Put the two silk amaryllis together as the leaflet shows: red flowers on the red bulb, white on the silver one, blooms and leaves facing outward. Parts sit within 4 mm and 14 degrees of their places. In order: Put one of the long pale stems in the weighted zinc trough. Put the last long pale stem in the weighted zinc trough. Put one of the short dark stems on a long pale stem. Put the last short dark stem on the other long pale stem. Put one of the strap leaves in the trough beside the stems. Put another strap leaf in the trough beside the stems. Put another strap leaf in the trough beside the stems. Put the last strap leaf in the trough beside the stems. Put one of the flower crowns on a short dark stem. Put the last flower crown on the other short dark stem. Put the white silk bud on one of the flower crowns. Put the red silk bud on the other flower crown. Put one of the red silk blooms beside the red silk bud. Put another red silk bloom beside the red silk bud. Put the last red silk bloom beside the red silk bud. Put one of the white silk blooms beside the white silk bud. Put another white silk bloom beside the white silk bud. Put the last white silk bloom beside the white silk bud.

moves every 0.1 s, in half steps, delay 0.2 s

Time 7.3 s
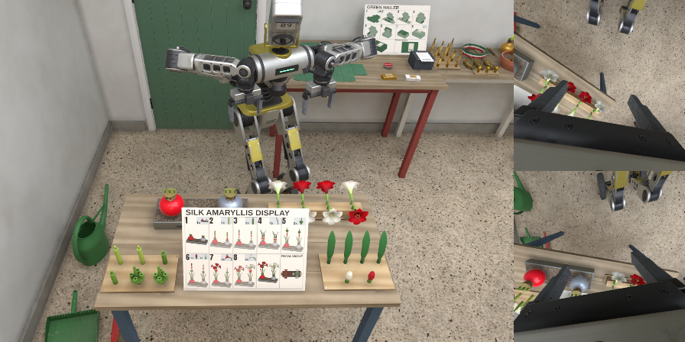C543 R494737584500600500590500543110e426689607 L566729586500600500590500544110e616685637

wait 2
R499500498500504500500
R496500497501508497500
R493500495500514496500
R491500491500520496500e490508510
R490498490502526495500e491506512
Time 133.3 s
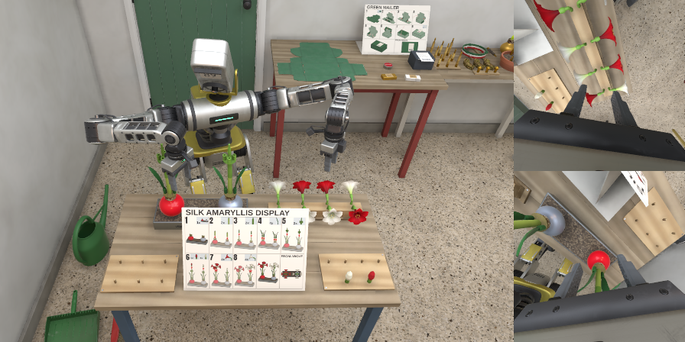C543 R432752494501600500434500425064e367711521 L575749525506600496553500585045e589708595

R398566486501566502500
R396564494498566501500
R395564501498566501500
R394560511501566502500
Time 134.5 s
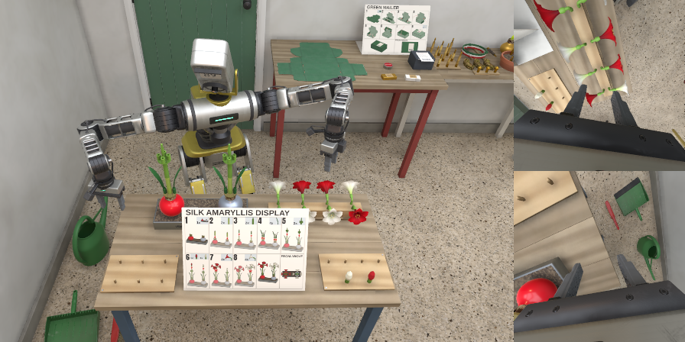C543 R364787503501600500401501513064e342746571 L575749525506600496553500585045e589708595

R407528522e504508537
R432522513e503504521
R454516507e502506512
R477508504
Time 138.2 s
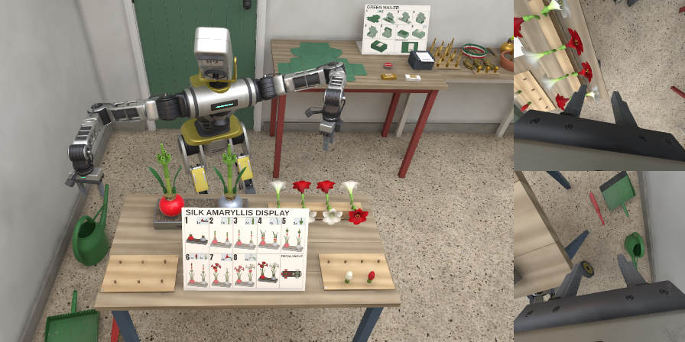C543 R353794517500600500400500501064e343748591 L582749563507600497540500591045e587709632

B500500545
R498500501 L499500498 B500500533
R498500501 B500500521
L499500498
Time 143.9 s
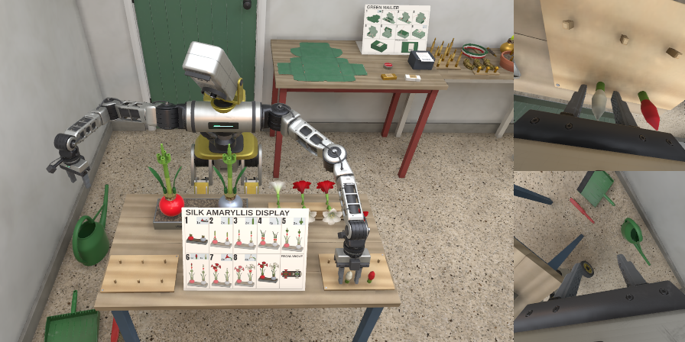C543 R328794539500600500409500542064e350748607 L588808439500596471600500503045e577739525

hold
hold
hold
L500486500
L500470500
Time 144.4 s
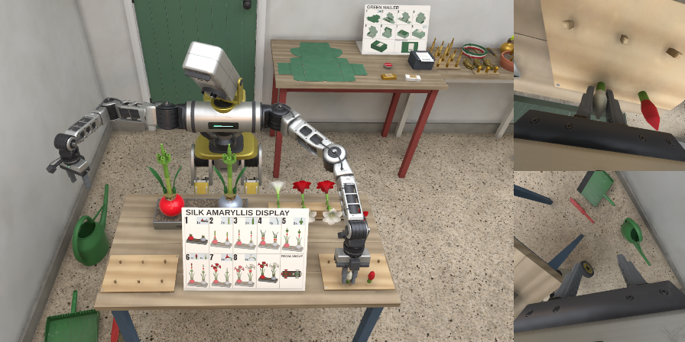C543 R328794539500600500409500542064e350748607 L588808439500596471600500503021e577739525

Re500500500 L497458502500504500500e507470505
L489450504499508498500
L467436511500516500500
L448422518500522500500
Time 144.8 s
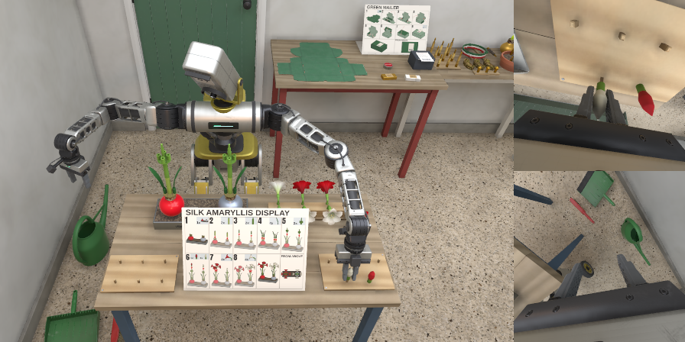C543 R328794539500600500409500542064e350748607 L587800440500595470600500500021e579733526

L431410525500526500500
L422404528500528500500
L418402530500530500500
L417402532501530502500e503456514
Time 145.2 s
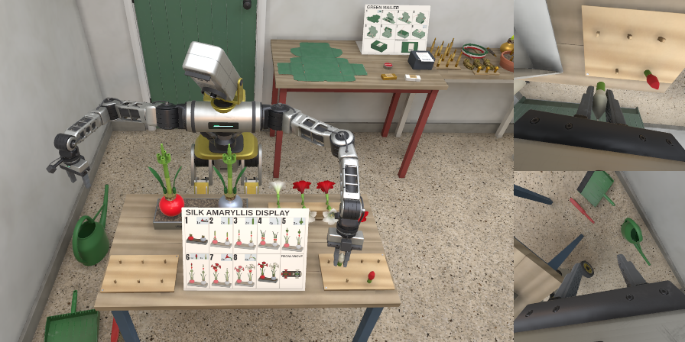C543 R328794539500600500409500542064e350748607 L571779445494595470598499479021e584724532

L414404534501532502500e497452511
L412406535500534500500
L411410538500536500500
L411412541503536501500
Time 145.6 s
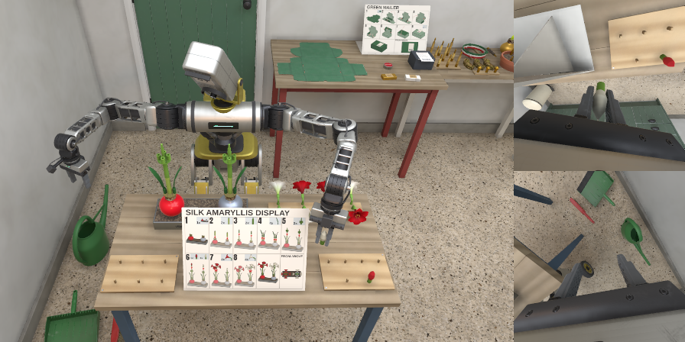C543 R328794539500600500409500542064e350748607 L553759452487595472590499457021e584715535

L409416546503538501500
L407420552500540500500
L407426559500540500500e482464501
L407430563500540500500e478462498
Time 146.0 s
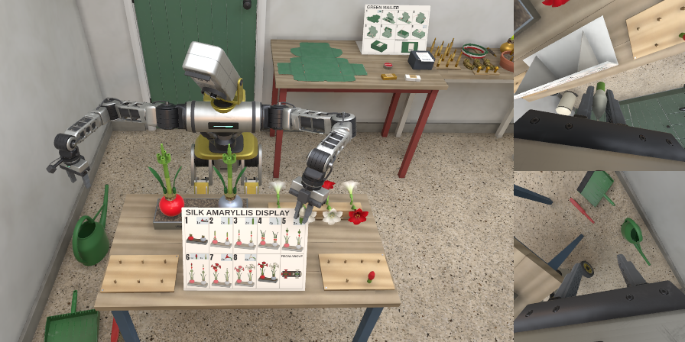C543 R328794539500600500409500542064e350748607 L536743461481595476577499436021e581709535

L405436569501540502500e477466497
L406440573501540502500e475468496
L408446577500538500500e472468495
L408450581500536500500e469468494
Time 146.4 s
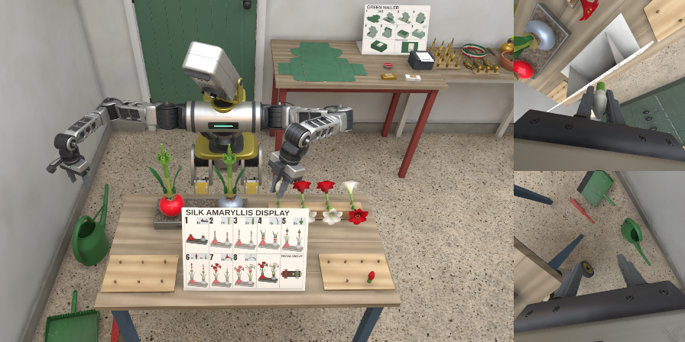C543 R328794539500600500409500542064e350748607 L514728477474595483552499415021e577701535

L409454583503532501500e467466493
L410456585503530501500
L409458587500530500500
L411460586500530500500
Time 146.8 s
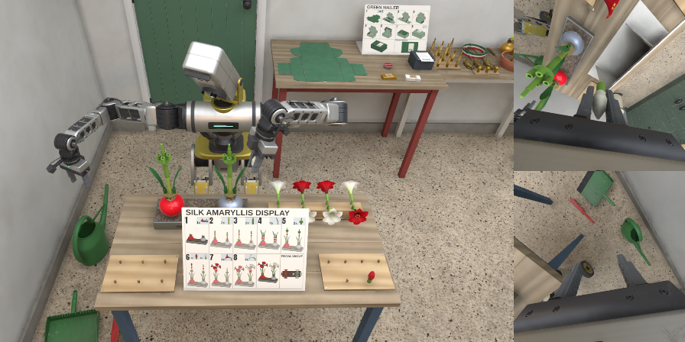C543 R328794539500600500409500542064e350748607 L497719493472595490533500406021e569694533

L417466581502530499500e450466496
L427472570503528501500e451468498
L445480553501522502500
L463490537500518500500
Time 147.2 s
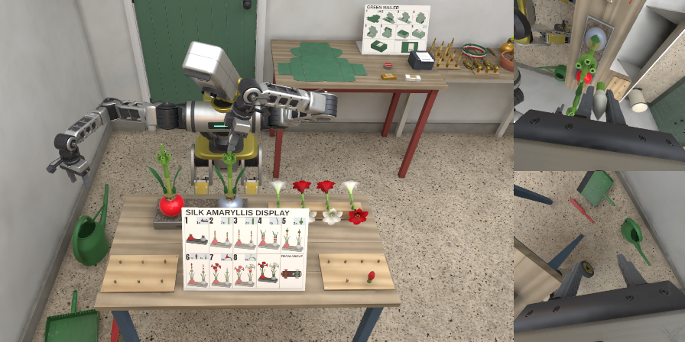C543 R328794539500600500409500542064e350748607 L479712510471596496512500401021e559686532

L481498520500512500500
hold
hold
hold
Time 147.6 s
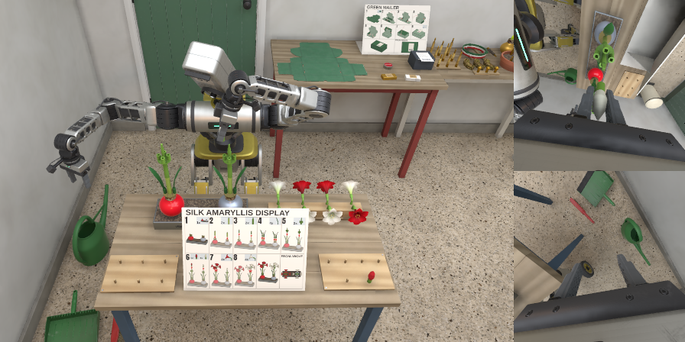C543 R328794539500600500409500542064e350748607 L474710515471596499503500400021e555685531

L512500500
L523502501
L528508501503500501500
L523516501
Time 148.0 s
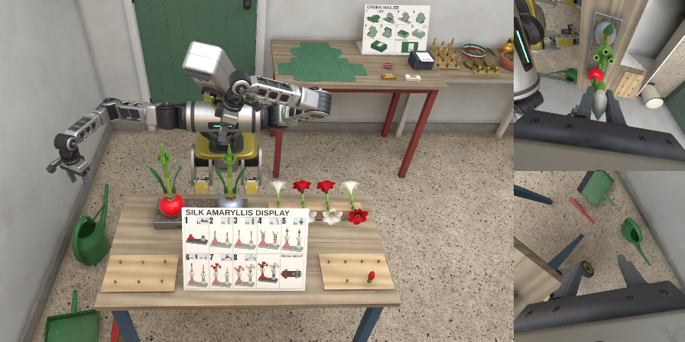C543 R328794539500600500409500542064e350748607 L476711515471596499503500400021e557686532

L512520500
L504522500
L500524500
L500524500
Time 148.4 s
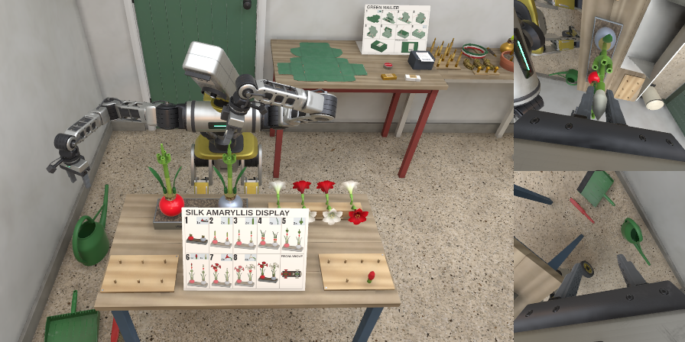C543 R328794539500600500409500542064e351748607 L479714516470596500503501400021e561688531

L500520500
L500516500
L500510500
hold
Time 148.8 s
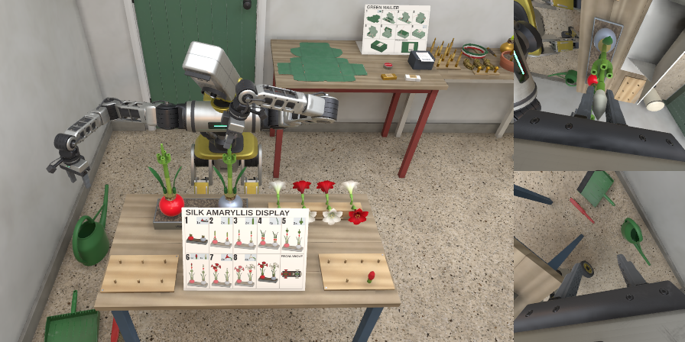C543 R328794539500600500409500542064e350748607 L479719516470595500503501400021e562690531

hold
L500502500500500500519
hold
hold
hold
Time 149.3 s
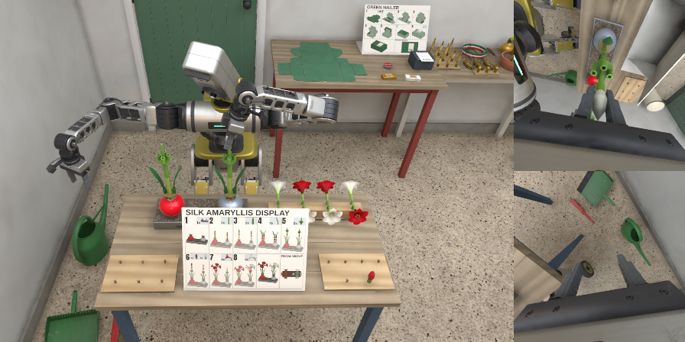C543 R328794539500600500409500542064e350748607 L479719516470595500503501400040e562690531

L500490500e499492507
L500474500e494486510
L500456500e489482509
L500442500e482478508
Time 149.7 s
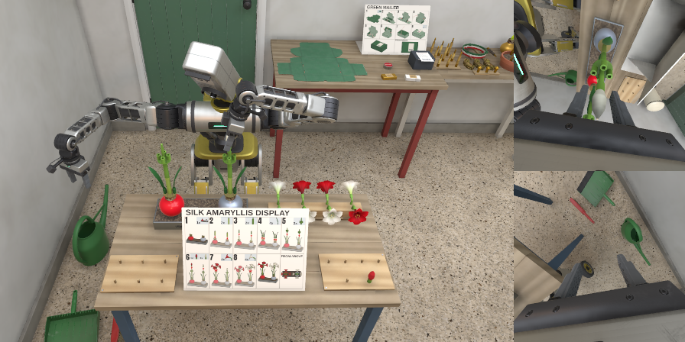C543 R328794539500600500409500542064e350748607 L479716515470595500503501400040e562689532

L510442497500498500500e488480511
L527450494499494498500
L547472490500478496505
L565496482501454490500
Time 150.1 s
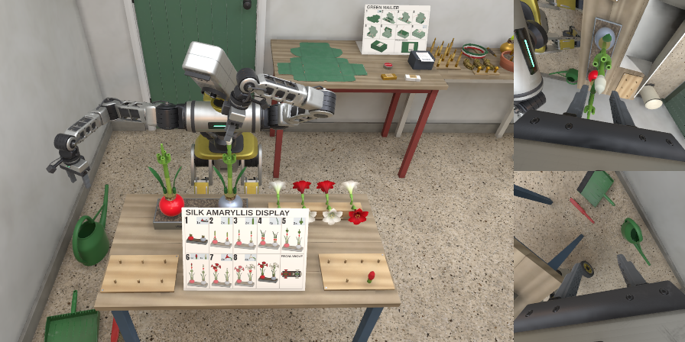C543 R328794539500600500409500542064e350748607 L482706515471596499505501400040e560685534

L580516476504436486500
L587528472504428486500e546502536
L589538471507426487500e545506535
L586544470509426488500e538512527
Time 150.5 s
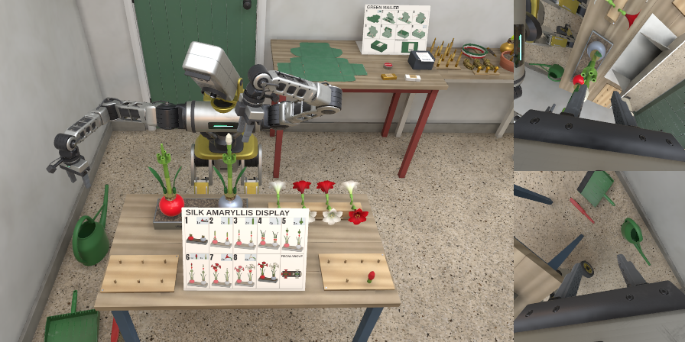C543 R328794539500600500409500542064e350748607 L498708510481598491545501411045e568685540

L584546469512428489500e531516519
L581548469512428489500e528516514
L580550467511426491500e526518510
L579552465512426493500e524522507
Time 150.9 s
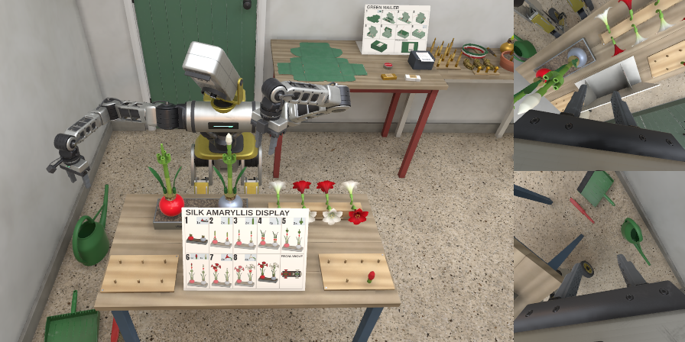C543 R328794539500600500409500542064e350748607 L518719503495600493588501453045e576689545

L576554464516426496500e521522504
L572554465515428498500
L568552462513428499500
L566552463514426501500
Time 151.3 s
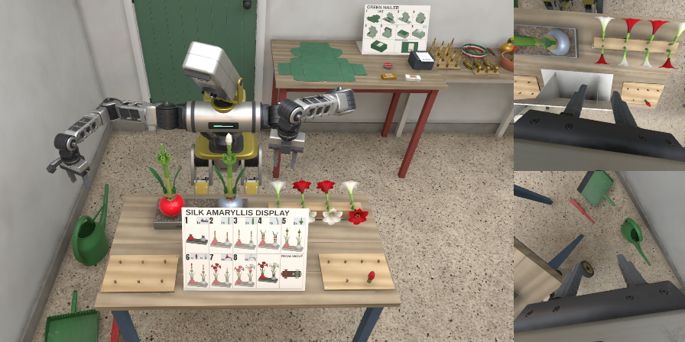C543 R328794539500600500409500542064e350748607 L532729496499600501600501499045e581693546

L565554461515426503500
L563554458514428504500e510524494
L562554456511428508500e510522494
L560554455509426509500e512526493
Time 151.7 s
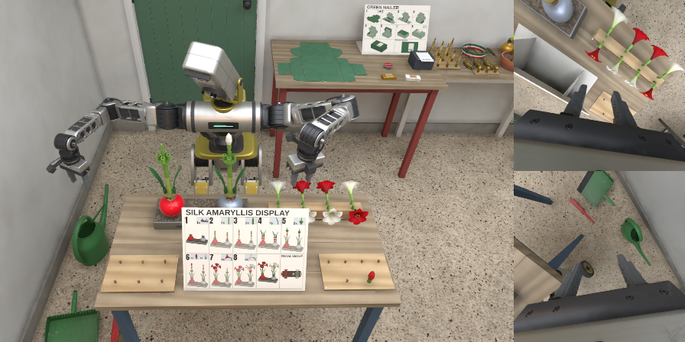C543 R328794539500600500409500542064e350748607 L546740488493599511586500551045e584699545

L561554453509426511500e510528490
L560556451509428511500e508530489
L559554449507428512500
L556552448503426514500
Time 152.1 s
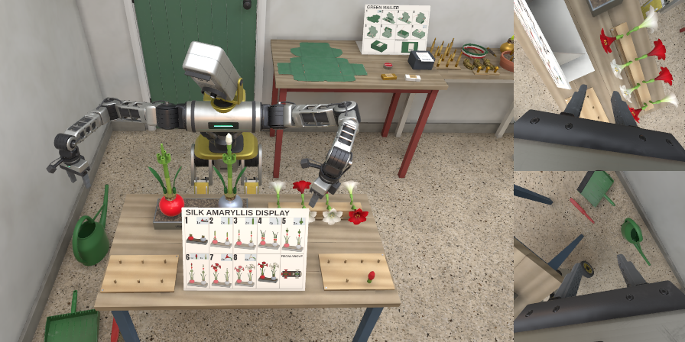C543 R328794539500600500409500542064e351748607 L559752478479597511546500589045e586705543

L556552448501426513500
L558552447501428513500
L558550445499428514500e510546494
L559552442494426515500e512546498
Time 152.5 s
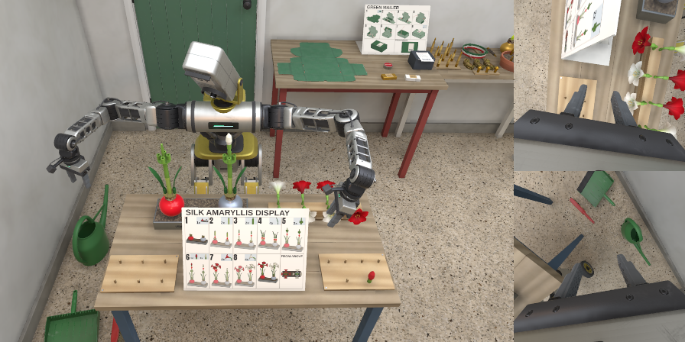C543 R328794539500600500409500542064e350748607 L573764466466594496487499599045e587713540

L562552443493426513500e510542497
L562550443491426512500e508532498
L562548443490426510500
L563546444488428511500
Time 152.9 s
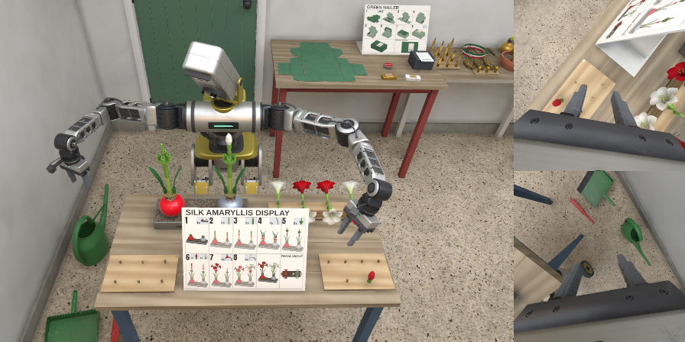C543 R328794539500600500409500542064e350748607 L587776454465590472437500578045e589721539

L563546444487428510500
L565546448485426506500
L559542453486430503500
L552534462486436503500e498506497
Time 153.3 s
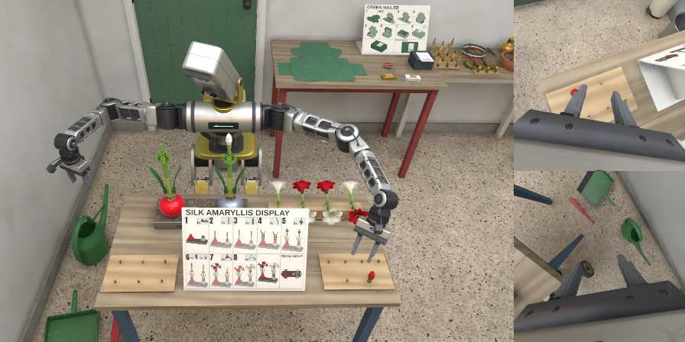C543 R328794539500600500409500542064e350748607 L599784444478585452408499540045e589727539

L538526470487446501500e496496497
L523516480490460499500e496492497
L510510490496478500500e495494496
L504504495497490499500e499498498
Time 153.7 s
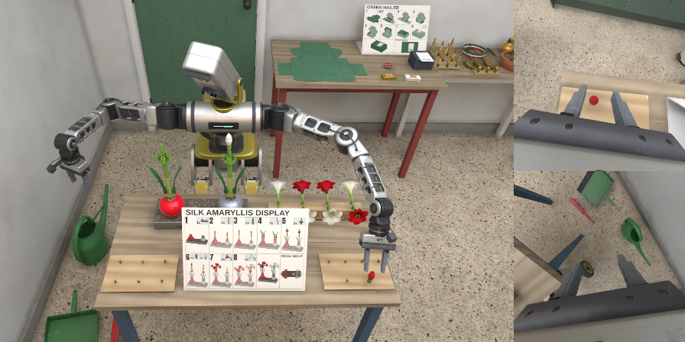C543 R328794539500600500409500542064e350748607 L608791438499580440400500501045e589728538

hold
hold
hold
hold
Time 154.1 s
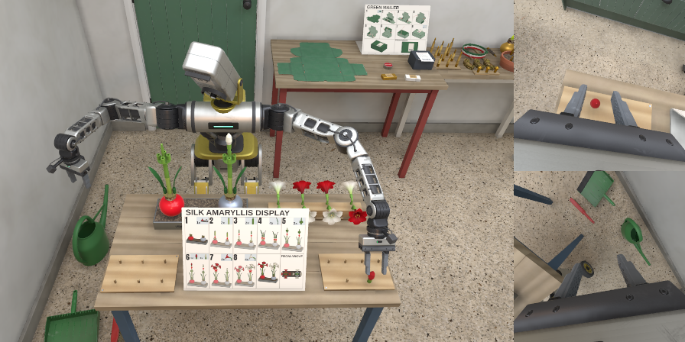C543 R328794539500600500409500542064e350748607 L608791437502580439400500497045e589727538

L500512500
L500526500
L498540501
L498548501
L500546500
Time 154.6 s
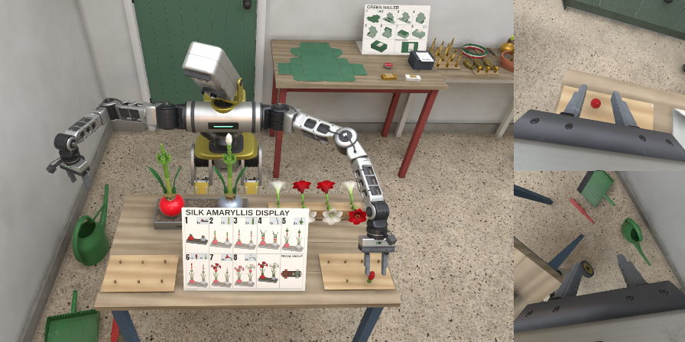C543 R328794539500600500409500542064e350748607 L608796437502580440400500497045e588730537

L500540500
L500530500
L500524500
L500516500
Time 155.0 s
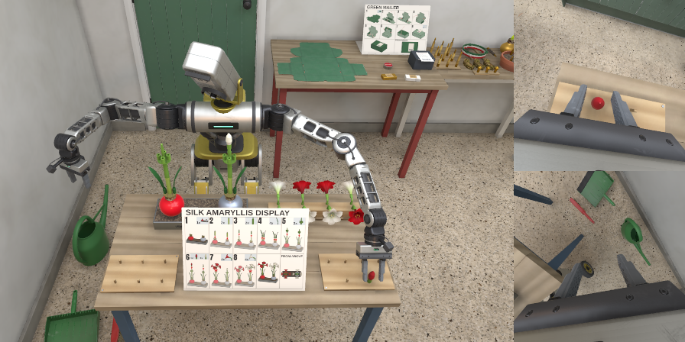C543 R328794539500600500409500542064e350748607 L608805438502580440400500497045e587735535

L500512500
hold
L500502500
hold
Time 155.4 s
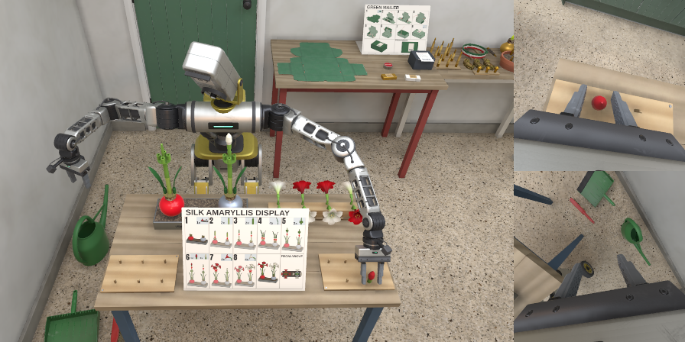C543 R328794539500600500409500542064e350748607 L608807437502580440400500497045e587737535

L501500502500500500460
L501500502500500500460
L500500500500500500473
hold
